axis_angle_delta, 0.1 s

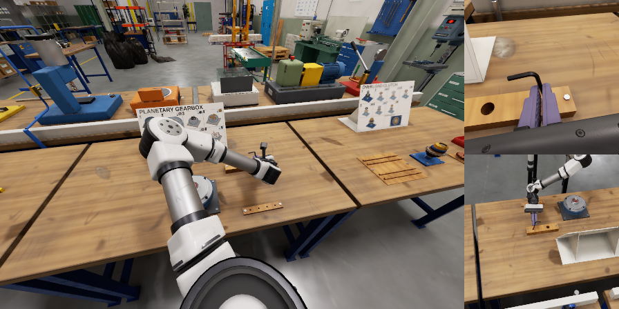R 817 -17 73, 85 20 -49, 33 -93 18, 5. Base. Camera 253 13 607, 72 12 -68, 16 -99 0

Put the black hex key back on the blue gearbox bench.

position: -0.2 0.3 2.7; rotation: -0.16 0.99 0.07 0.6; gripper: 0.0
base: 0.0 0.0 0.0
